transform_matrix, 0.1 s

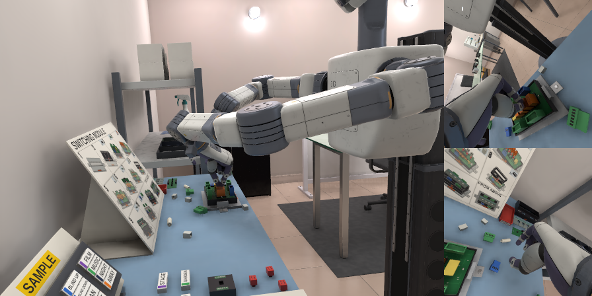R 515 -297 100, 0 0 -100, 97 -26 0, 18, tips 15 24 124, 15 70 125, 6 43 74, -10 40 66, -22 39 60. L 464 -123 65, 0 -33 -94, 100 0 1, 0, tips 13 -40 124, 17 -50 125, 6 -44 66, -10 -42 59, -22 -40 54. Base. Camera 560 860 351, -11 -98 -18, -99 12 -6
right matrix: 0.261 0.965 -0.003 0.515 0.965 -0.261 0.000 -0.297 -0.001 -0.003 -1.000 0.100; gripper: 0.018; thumb: 0.015 0.024 0.124; index: 0.015 0.070 0.125; middle: 0.006 0.043 0.074; ring: -0.010 0.040 0.066; little: -0.022 0.039 0.060
left matrix: 0.003 1.000 0.005 0.464 0.943 -0.002 -0.334 -0.123 -0.334 0.006 -0.943 0.065; gripper: 0.000; thumb: 0.013 -0.040 0.124; index: 0.017 -0.050 0.125; middle: 0.006 -0.044 0.066; ring: -0.010 -0.042 0.059; little: -0.022 -0.040 0.054
base: 0.000 0.000 0.000

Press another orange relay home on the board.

right matrix: 0.261 0.965 -0.005 0.515 0.965 -0.261 0.000 -0.297 -0.002 -0.005 -1.000 0.099; gripper: 0.017; ring: -0.010 0.040 0.065
left matrix: 0.002 1.000 0.000 0.464 0.945 -0.002 -0.327 -0.121 -0.327 0.000 -0.945 0.050; thumb: 0.016 -0.046 0.122; index: 0.018 -0.044 0.123; middle: 0.006 -0.045 0.066; ring: -0.011 -0.042 0.059; little: -0.022 -0.041 0.054
